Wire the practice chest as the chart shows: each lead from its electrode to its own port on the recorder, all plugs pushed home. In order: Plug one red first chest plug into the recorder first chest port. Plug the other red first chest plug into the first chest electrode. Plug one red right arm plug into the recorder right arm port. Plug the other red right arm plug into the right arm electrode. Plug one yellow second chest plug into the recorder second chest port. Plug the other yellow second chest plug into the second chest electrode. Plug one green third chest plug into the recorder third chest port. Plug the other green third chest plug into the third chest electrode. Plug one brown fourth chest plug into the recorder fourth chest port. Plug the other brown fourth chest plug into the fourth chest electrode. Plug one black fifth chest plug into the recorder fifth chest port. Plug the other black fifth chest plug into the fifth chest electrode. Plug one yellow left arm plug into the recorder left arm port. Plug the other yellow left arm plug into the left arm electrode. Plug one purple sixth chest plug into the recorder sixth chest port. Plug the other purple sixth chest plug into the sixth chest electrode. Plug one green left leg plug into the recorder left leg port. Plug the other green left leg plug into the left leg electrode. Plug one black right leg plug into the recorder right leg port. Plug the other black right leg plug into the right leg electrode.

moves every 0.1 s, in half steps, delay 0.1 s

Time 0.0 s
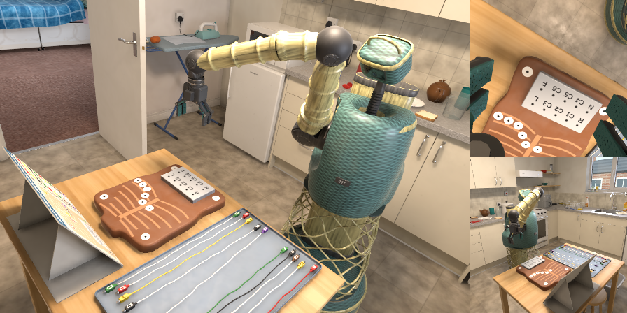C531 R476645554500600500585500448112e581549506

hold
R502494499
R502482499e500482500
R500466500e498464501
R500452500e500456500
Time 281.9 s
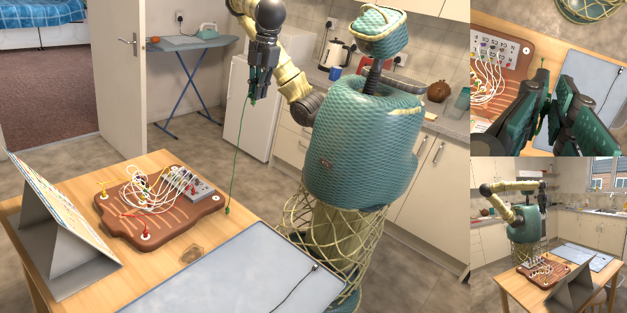C531 R527592493500600501572500431011e510539612

R468546432e478502438
R463542417498500501500e478504423
R457540410e481502420
R453538411497500503500e483504421
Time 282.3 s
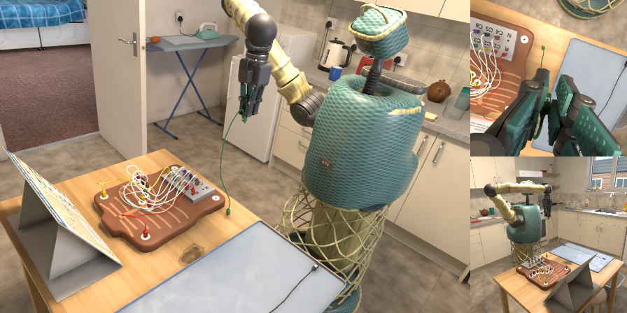C531 R519601476500600501572500431011e506539596

R451536416493500506500e490502428
R447538418493500506500e497498432
R445536418493500506500
R445536418493500506500
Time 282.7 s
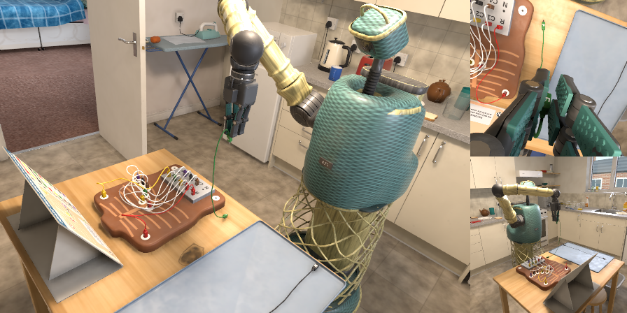C531 R508610459497600498573501431011e504540579

R445538418492500507500e487518433
R448536421492500507500e485524436
R456528436
R470520455495500504500
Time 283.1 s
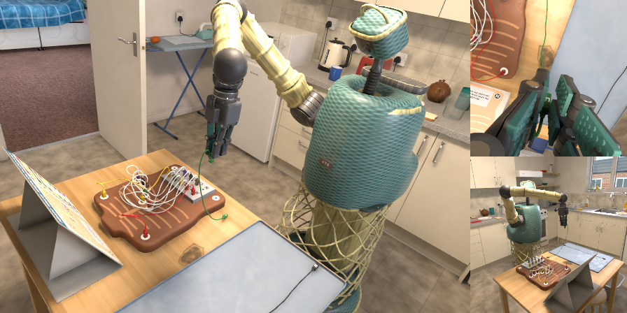C531 R498617444494600494573500431011e502544565

R485508477
hold
hold
hold
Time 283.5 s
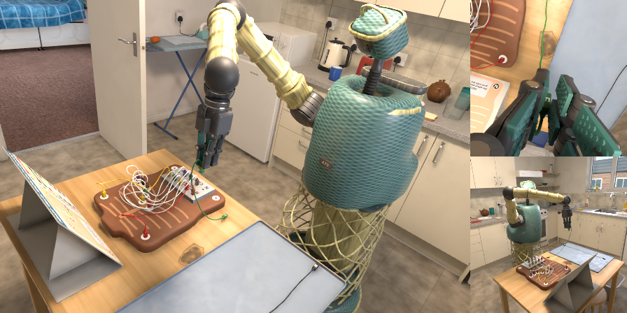C531 R495619440493599492573500431011e502545563

hold
hold
R498506513
R494514529499500502500
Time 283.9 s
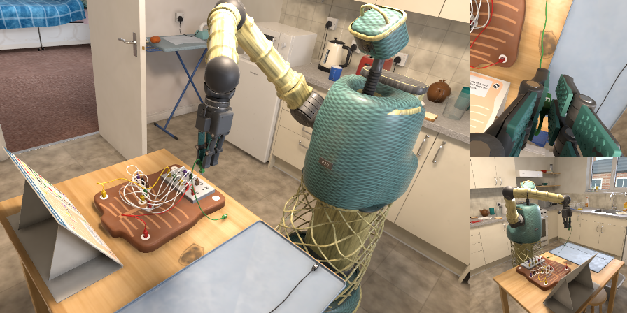C531 R495619441493599492573500431011e501545564

R486526552e484508553
R479536573499500502500e478516573
R477546586497500503500e479520585
R476546590e483520590
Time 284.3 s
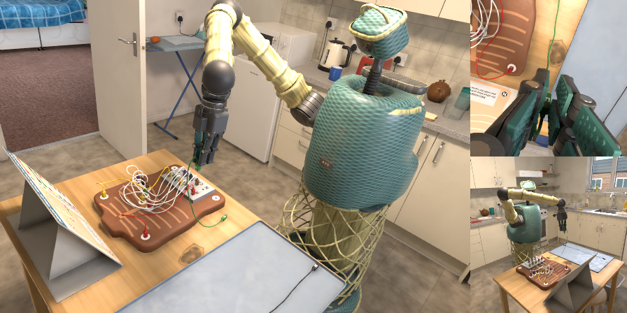C531 R490627455491599490573500431011e498547579

R477546592499500502500e485522592
R476546590497500503500e485526592
R476548590497500503500e487532593
R477548592497500503500e491536592
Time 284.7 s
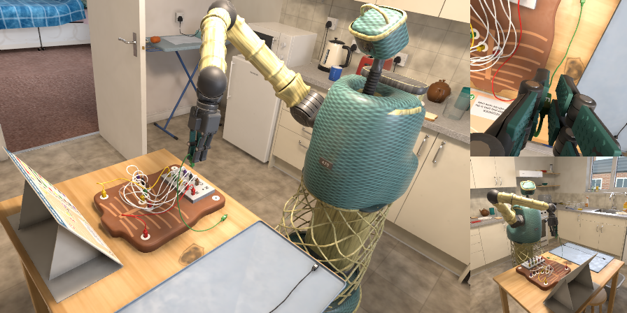C531 R484638477488598487573499431011e494553599

R477548592499500502500e494540593
R476546590499500502500e496544593
R476546590499500502500e498548594
R476548590497500505500e501554596
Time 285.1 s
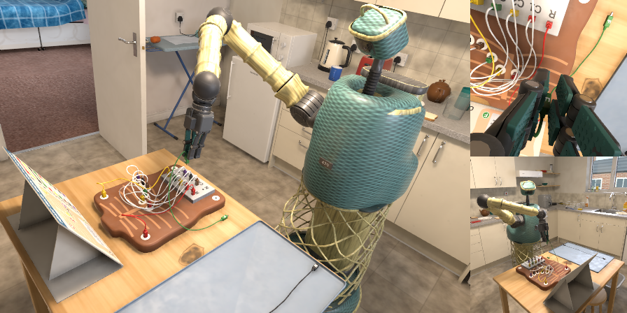C531 R480648495487598485573499431011e493563620

R476548590e503560597
R476548590499500502500e508568598
R477546586497500503500e513572594
R480546583497502505500e514580590
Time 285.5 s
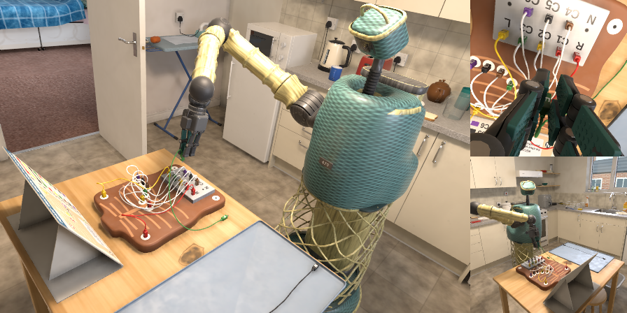C531 R474658514484597482573499432011e495578642

R481546576499502504500e514586583
R481548570499500504500e517590579
R484548565499500502500
R486542558499500502500e519602565
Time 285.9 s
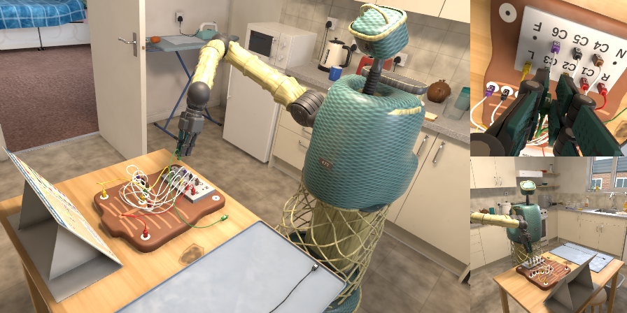C531 R469670532482596480573499431011e498598660

R488530545499500502500e516596549
R491520528e511566532
R497508511501500502500e506526513
hold
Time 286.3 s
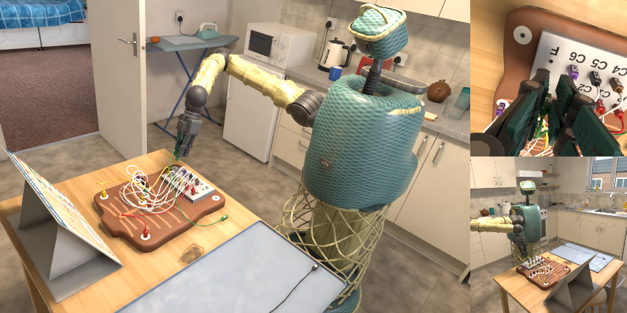C531 R468674537481596479573500431011e501613667

hold
hold
R503512503
R506526505
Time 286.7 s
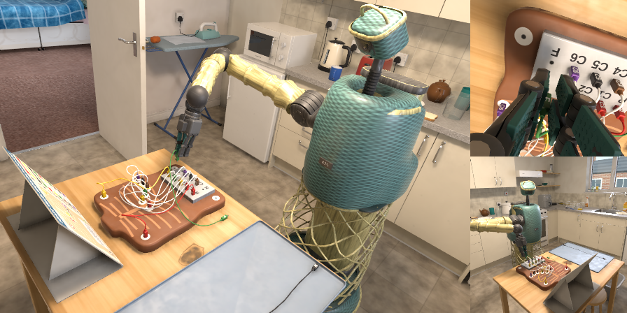C531 R468675537480596479573500431011e501614668

R509540508
R511548509
R509546508
R505536503
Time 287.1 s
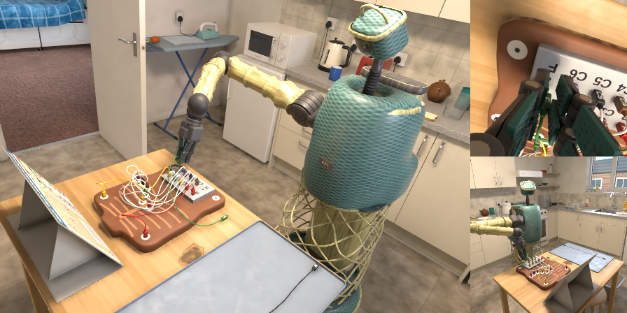C531 R470684539480596479573500431011e502619669

R504528501
R502524499
R500524500
R500528500
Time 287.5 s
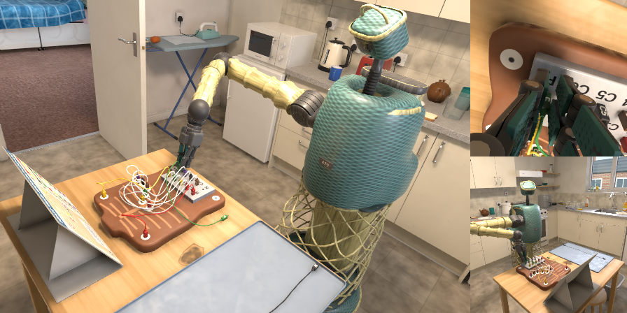C531 R470689539480596479573500431011e502620669

R500534500
R500532500
R500524500
R500516500
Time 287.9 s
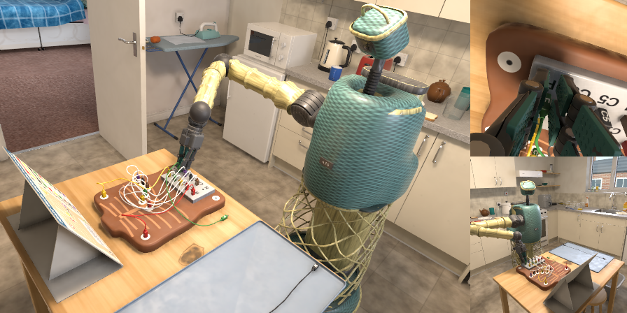C531 R470690539478595477573500431011e502621670

R500508500
R500502500
R500500500
hold
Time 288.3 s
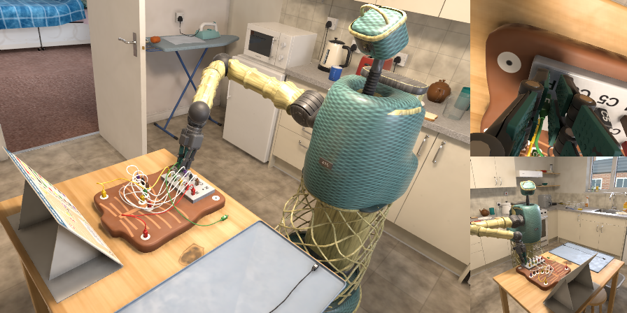C531 R470690539480596479573500431011e502620669

hold
R500500500502502499510
R500500500502502499508
R500500500500500500500
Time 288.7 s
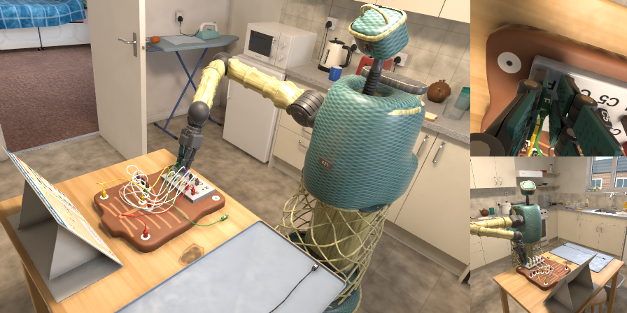C531 R470690539480596480572500431022e501619669

hold
R502494499
R504484499
R506466498503500497500
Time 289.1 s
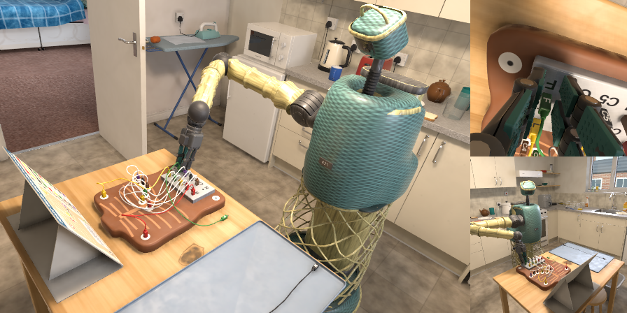C531 R470689540480596479572500431019e502620669

R508448498507500494500
R510434491513500488500
R514430483520498482500e473400443
R519438472524498476500e466382420
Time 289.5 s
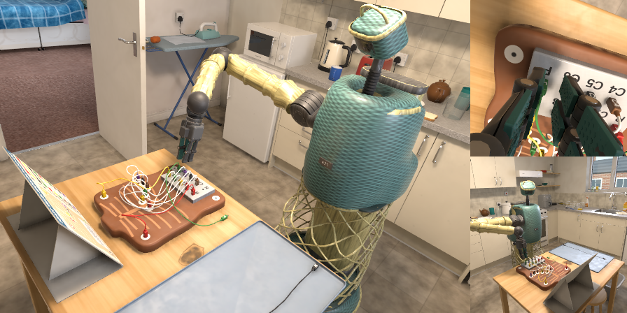C531 R473674537490599490573500432019e499606663

R524458462528498473500
R530478454528498475503
R536496446528498475500
R540508443528498473500e462430367
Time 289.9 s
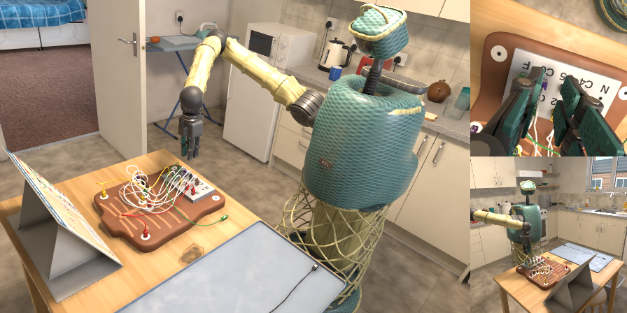C531 R480671527509599511574501433022e491582639

R540512438528498473500e463450365
R541514440526498476503e467464366
R541512440526498476500e472476367
R540514438526498476500e474488368
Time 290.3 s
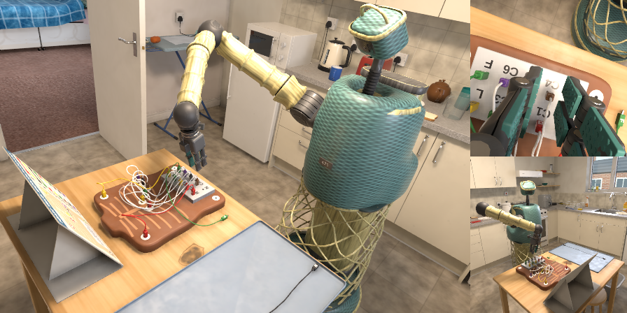C531 R487673516525593529575501434025e484573609

R538516439528498473500e476500367
R538516439528498475503e481508370
R538516439526498476500e485520375
R538516439526498476500e488528381
